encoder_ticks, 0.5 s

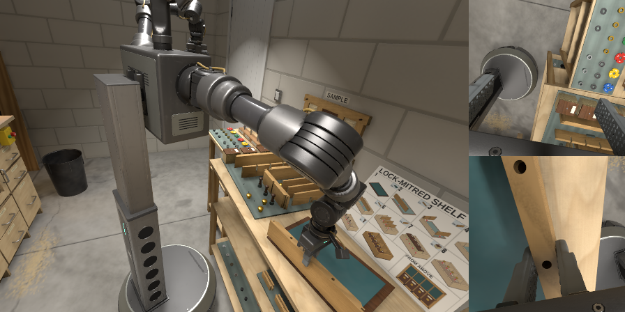R joints 86 99 -126 105 -51 -9 10, 214 -628 939, 0 0 -100, -99 13 0, 21. L joints 157 45 -138 111 -83 41 -151, 423 402 1373, 0 0 -100, 94 -33 0, 110. Torso joints 905. Base. Camera -287 -786 1519, 59 66 -47, 77 -64 8
3029,3176,613,3238,1469,1950,2157,21,3835,2562,478,3308,1102,2518,333,110,905,0,0,2048

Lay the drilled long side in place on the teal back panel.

2999,3161,608,3230,1506,1951,2160,0,3835,2563,477,3308,1102,2518,331,110,904,0,0,2048
